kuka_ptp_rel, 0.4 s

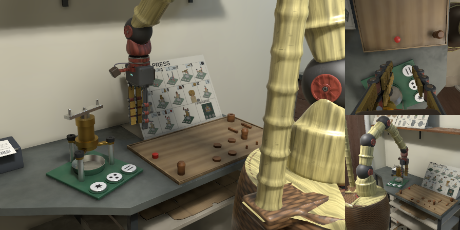R joints -24 16 32 90 1 41 103, 547 229 964, -1 0 -100, -99 -17 1, 42. Torso joints 264. Base. Camera -429 566 1372, 85 -39 -35, -41 -91 1

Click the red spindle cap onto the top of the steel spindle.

PTP_REL {A1 4.54, A2 4.55, A3 2.25, A4 -1.74, A5 -0.16, A6 -5.09, A7 1.38}
